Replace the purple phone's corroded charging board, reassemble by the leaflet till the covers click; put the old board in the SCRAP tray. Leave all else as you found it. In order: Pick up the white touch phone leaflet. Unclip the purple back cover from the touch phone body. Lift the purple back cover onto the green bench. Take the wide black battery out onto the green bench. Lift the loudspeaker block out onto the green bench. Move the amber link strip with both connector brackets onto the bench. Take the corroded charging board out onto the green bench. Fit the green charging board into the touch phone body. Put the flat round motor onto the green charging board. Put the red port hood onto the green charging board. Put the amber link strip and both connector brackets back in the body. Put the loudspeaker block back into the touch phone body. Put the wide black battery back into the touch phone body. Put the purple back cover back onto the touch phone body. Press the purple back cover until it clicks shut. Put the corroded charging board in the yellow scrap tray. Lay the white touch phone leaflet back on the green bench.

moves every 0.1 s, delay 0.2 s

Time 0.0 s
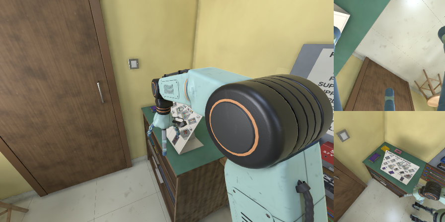C529 R497602364500600500416500446142t500418647i571541647m429541647e530523285 E467529

hold
B501501500
B504505501
B508511502
B513517503
B517522504
B520526505
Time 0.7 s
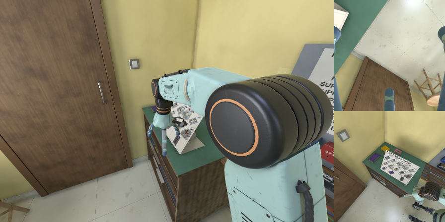C529 R497602364500600500416500446142t500418647i571541647m429541647e530523286 E467529

B523529506
B525532506
B526535507
B527536507
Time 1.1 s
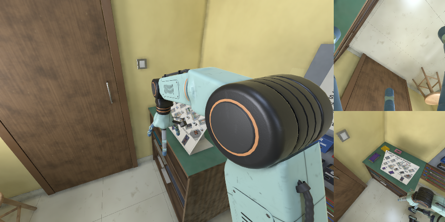C529 R497602364500600500416500446142t500418647i571541647m429541647e530523285 E467529

B528536507
B528536507
B527535507
B525533506
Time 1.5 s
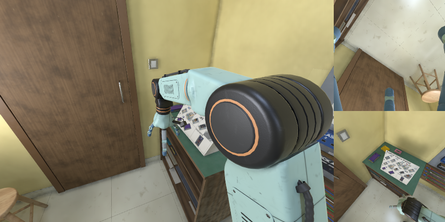C529 R497602364500600500416500446142t500418647i571541647m429541647e528523286 E467529

B523530505
B521527505
B518523505
B514518504
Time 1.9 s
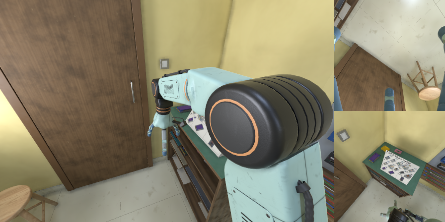C529 R497602364500600500416500446142t500418647i571541647m429541647e530523285 E467529

B510513502
B506508501
B503503501
B506499501
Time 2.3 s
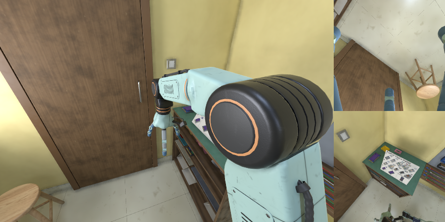C529 R497602364500600500416500446142t500418647i571541647m429541647e531523285 E467529

B514496502
B525495504
B535493505
B543492506
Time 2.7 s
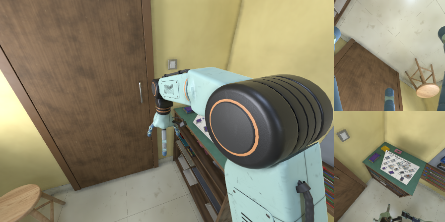C529 R497602364500600500416500446142t500418647i571541647m429541647e529523288 E467529

B550490508
B557489509
B561488509
B564488510
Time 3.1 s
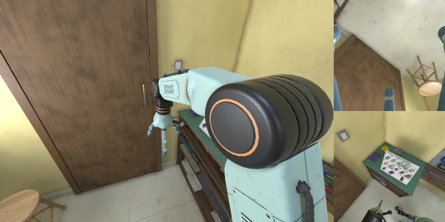C529 R497602364500600500416500446142t500418647i571541647m429541647e529523289 E467529

B567487510
B567487510
B567487510
B565488510
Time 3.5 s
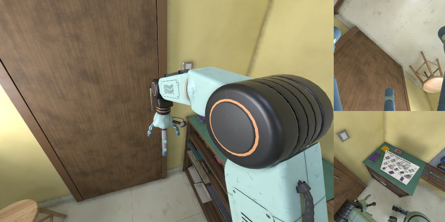C529 R497602364500600500416500446142t500418647i571541647m429541647e529523289 E467529

B561488510
B556489509
B550490508
B543491506
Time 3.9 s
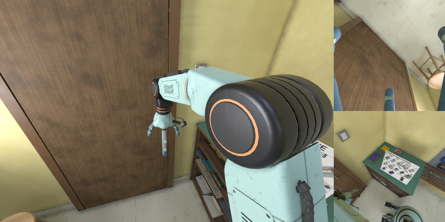C529 R497602364500600500416500446142t500418647i571541647m429541647e529523288 E467529

B535493505
B527495504
B518496503
B508498501
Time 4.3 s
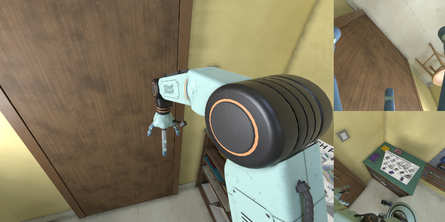C529 R497602364500600500416500446142t500418647i571541647m429541647e530523286 E467529

hold
hold
hold
hold
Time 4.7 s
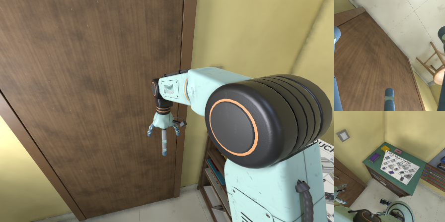C529 R497602364500600500416500446142t500418647i571541647m429541647e530523286 E467529

hold
hold
Rt500503500i497498500m503498500
Rt500505501i495497501m505497501
Rt500516504i495497500m505497500
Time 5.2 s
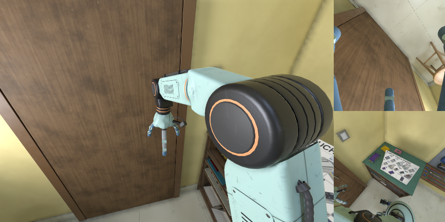C529 R497602364500600500416500446142t500418647i571541647m429541647e530523286 E467529

Rt500517504i494497500m506497500
Rt500514503i494497500m506497500
Rt500510501i493496500m507496500
Rt500508500i493496500m507496500
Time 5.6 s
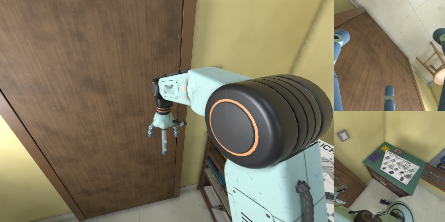C529 R497602364500600500416500446124t500435651i563536647m437536647e530523285 E467529

Rt500507499i493496499m507496499
Rt500507498i494497499m506497499
Rt500507498
Rt500509498
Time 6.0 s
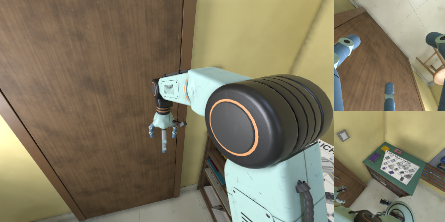C529 R497602364500600500416500446103t500446651i554531647m446531647e530523285 E467529

Rt500509497
R500500501500501500500
R500499508500507500500
R502498515500514500500
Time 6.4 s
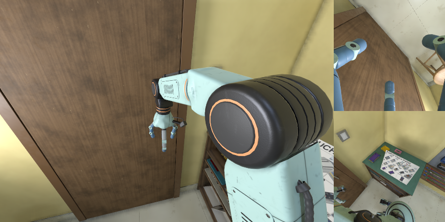C529 R497602364500600500416500446092t500457647i552530646m448530646e530523286 E467529

R513496515500521500500
R527495510500526500500
R541494501500529500500
R549494494500529500500
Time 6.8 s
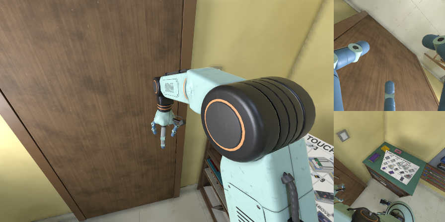C529 R503600369500600500404500473091t500459646i552530646m448530646e531524288 E467529

R552494490500529500500
R553494489500529499500
R553494489500529499500
R553494489500529499500
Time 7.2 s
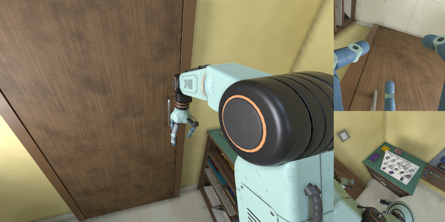C529 R522598367499600500401499511091t500459646i552530646m448530646e536520281 E467529

R553494489500529499500
R554494489499529499500
R554495489499529499500
R554495489500529499500
